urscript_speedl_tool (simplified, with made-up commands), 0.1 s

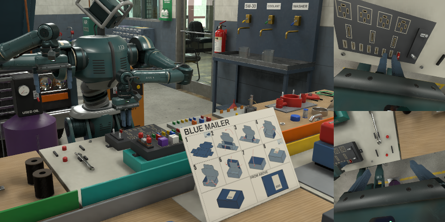R -432 306 1320, 0 100 -1, -84 0 -54, 110. L -181 508 1487, 1 100 -1, -84 0 -54, 14. Base. Camera 1431, 0 29 96, 100 0 0

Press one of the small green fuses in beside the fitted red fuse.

right: speedl(in_tool([0.000, 0.000, 0.000, 0.00, 0.00, 0.00]), a=5)
right: rq_move(0)
left: speedl(in_tool([-0.007, -0.226, -0.003, 0.00, 0.00, 0.00]), a=5)
left: rq_move(222)
set_base([0.000, 0.000, 0.00])
